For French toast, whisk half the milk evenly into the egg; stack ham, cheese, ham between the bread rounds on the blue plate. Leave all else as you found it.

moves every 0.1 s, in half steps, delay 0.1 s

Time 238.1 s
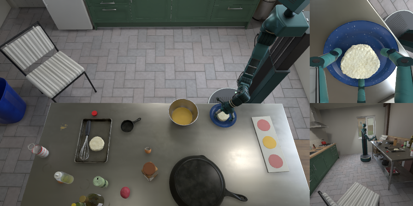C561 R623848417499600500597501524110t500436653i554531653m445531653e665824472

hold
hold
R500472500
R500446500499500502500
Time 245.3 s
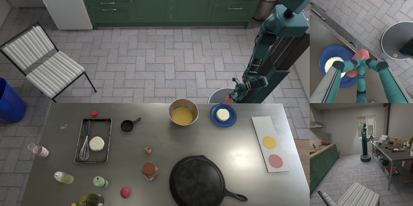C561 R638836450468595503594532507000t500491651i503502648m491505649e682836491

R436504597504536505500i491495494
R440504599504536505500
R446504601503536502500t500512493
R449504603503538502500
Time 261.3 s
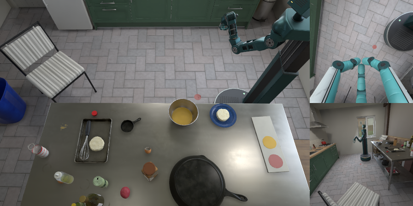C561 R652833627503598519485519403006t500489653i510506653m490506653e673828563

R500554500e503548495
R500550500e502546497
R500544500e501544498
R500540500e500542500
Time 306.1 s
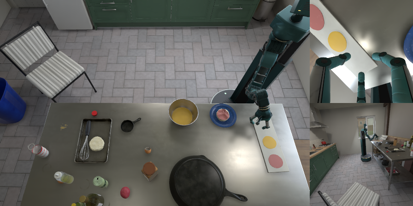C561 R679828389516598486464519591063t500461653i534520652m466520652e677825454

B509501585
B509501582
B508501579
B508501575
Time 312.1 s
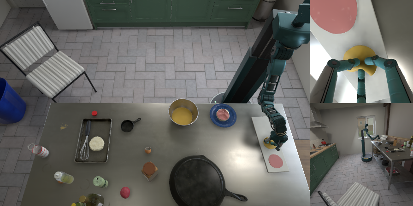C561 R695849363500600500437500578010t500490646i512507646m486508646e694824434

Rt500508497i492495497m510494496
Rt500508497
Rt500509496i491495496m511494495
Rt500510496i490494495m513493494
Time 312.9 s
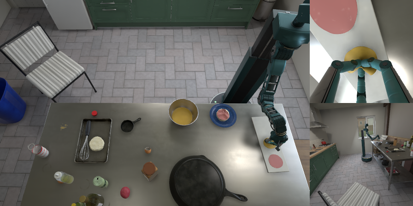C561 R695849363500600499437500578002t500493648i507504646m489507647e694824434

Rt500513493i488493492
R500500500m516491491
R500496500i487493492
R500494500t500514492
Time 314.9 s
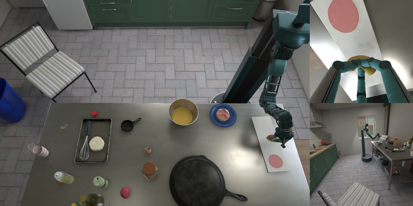C561 R695832363500600499437500578002t500494649i507504647m489507648e693818427

hold
hold
hold
hold
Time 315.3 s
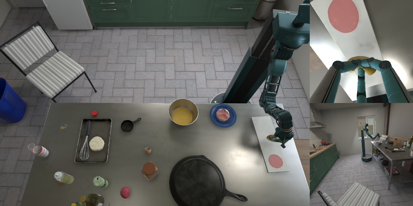C561 R695832363500600499437500578002t500494649i507504647m489507648e693818427

R460492522498512496500
R423486543494526494500
R401486558491532492500
R405490560492530495500
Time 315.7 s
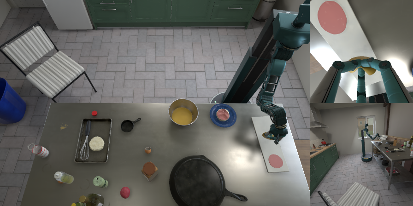C561 R686831369502600496447504585002t500494649i507504647m489507648e689819430

R407492562492530497500i486492491
R409494561494530498500t500514492
R412496560494530498500
R411496562494530498500
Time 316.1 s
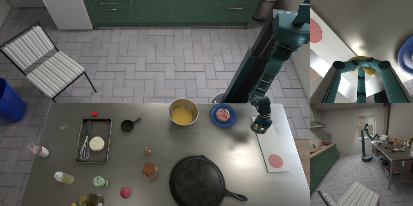C561 R667829381504599489466511593001t500494649i506504647m488507648e680824439

R410494564494532501500t500513493i488493492m516491491
R411492566494534501500t500512493i489494493m515492492
R413492566497536501500t500511494i491495494m513492493
R415490567497536501500t500510495i492496495m512493494
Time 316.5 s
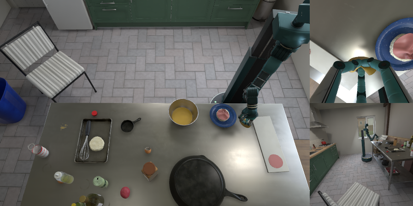C561 R648828394501599484489516598002t500494650i506504648m488507649e673827449

R417490571497536501500t500508496i494497497m510494496
R419490572497536501500t500507496i495497497m509495496
R429490567498534499500t500506497i497498498m507496497
R442490558498528499500t500504498i499500500m504498498
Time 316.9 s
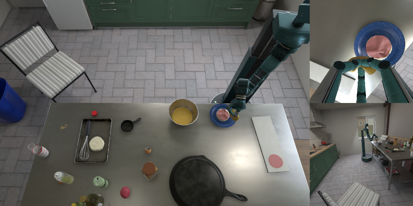C561 R631826409497598482514518597002t500493651i507504648m488507650e666827457

R459492543500520500500t500503499i501501501m502499500
R474494526499514502500t500502499i503502501m501499500
R488498511t500501500i503502502m500500501
hold
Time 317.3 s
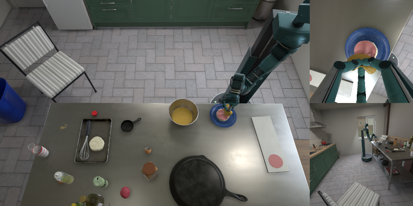C561 R623824417495598481527520594005t500493651i509505649m487508651e662827461

R500500500t500500501i503501501m499500500
Ri502501501
hold
Rm501500500
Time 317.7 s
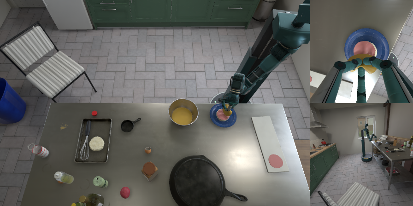C561 R623824417494598481527519594009t500492652i512507651m485509651e662827462

hold
hold
hold
hold
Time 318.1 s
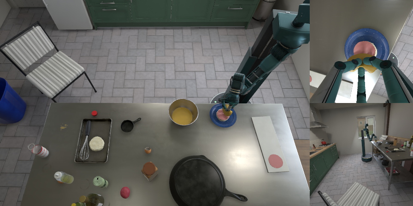C561 R623824417494598481527519594010t500492653i512507651m485509652e662827462

hold
R498510499505502515500
R498520499510504530500
R499526497513504536500
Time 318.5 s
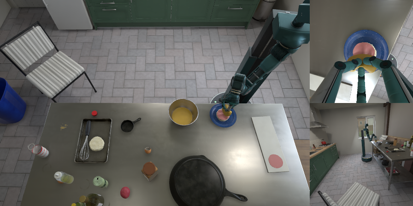C561 R622826417488598484527519594010t500492653i512507651m485509652e663827461

R499528497511504535500i501500501
R497532498508502524500m501500500
R496538500507502511500
R496536500506500494500
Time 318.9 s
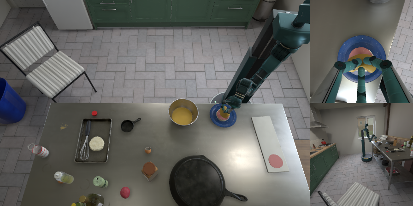C561 R621831416468594491525518595011t500492653i513508652m484509652e675833463

R500534500506500480500
R501528498508500469500
R503524499508500465500
R502520501508500465500
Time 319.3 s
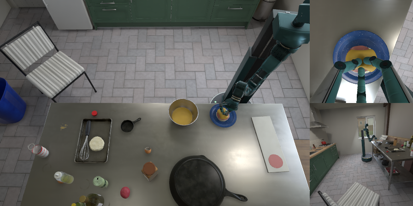C561 R622838416483598496527509596011t500492653i513508652m484509652e674832463

R502516501508500469500
R502510501505500482500
hold
hold
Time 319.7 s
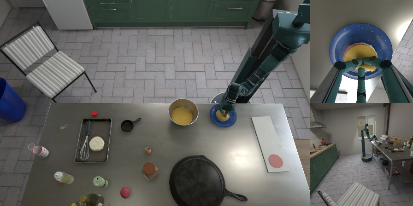C561 R623841417500600500528500596011t500492653i513508652m484509652e667829460

hold
hold
hold
Rt500500499
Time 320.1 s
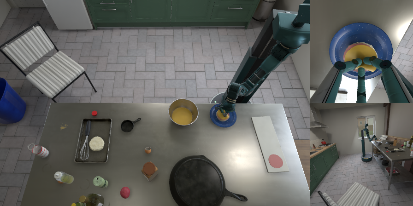C561 R623841417500600500528500596011t500492653i513508652m484509652e667829461

Rt500497500
Rt500493500i501501500
Rt500493500
Rt500494500m502499500
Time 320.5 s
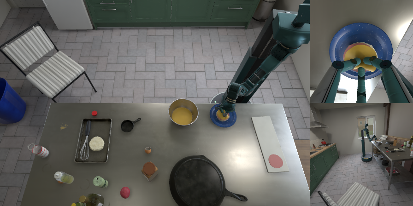C561 R623841417500600500528500596014t500487652i513508652m484509652e667829461

hold
Rt500497500i503502500m499500500
R503498499
Rt500496500i506503500m497502500
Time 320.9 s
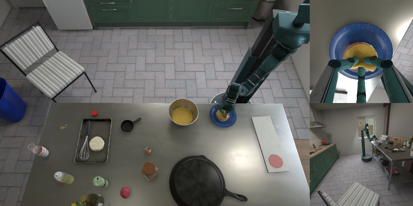C561 R623841417500600500528500596019t500482652i515509652m485509653e667829461

Ri503502500m497502500
hold
R500498500
R502498501t500498500i502501500m498501500
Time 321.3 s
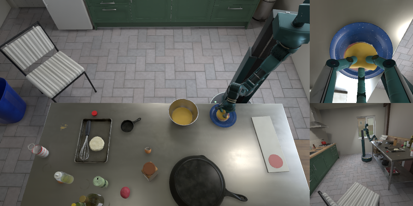C561 R623841417500600500528500596026t500479652i519511652m481511653e667829460

hold
R502500501t500496500i503502500m497502500
hold
R502498501
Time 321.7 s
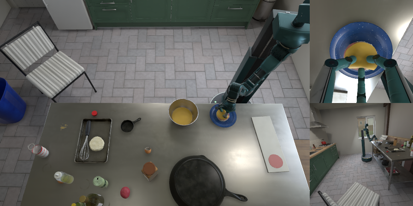C561 R623841417500600500528500596032t500476652i521512652m479512653e667829460

hold
Rt500498500i502501500m498501500
hold
R503500499t500496500i503502500m497502500
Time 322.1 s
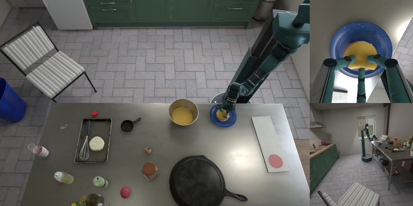C561 R623841417500600500528500596036t500474652i523513652m477513653e667829460

hold
hold
hold
R502490501t500499500i502501500m499501500
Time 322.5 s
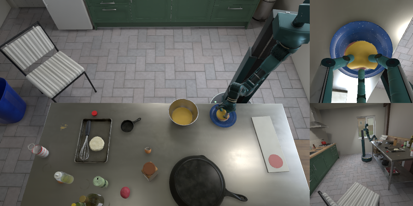C561 R624841417500600500528500596042t500470652i525514652m475515653e668829460

R500474500
R498460499496500502500t500503499i496498499m504498499
R497456501489500502500t500510497i488493496m513493495
R496456502481500504500t500501500i499499500m502499500
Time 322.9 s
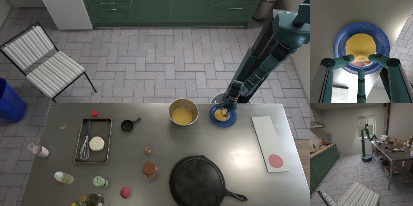C561 R624835417499600498528502596039t500472652i524514652m476514652e665828459

R494460501478500505500t500498501i501501501m499500501
R494470501480500506500t500503500i496498499m504498499
R497480501486500503500t500501501i500500501m500500501
R499490502493500503500t500501500i498499500m502499500
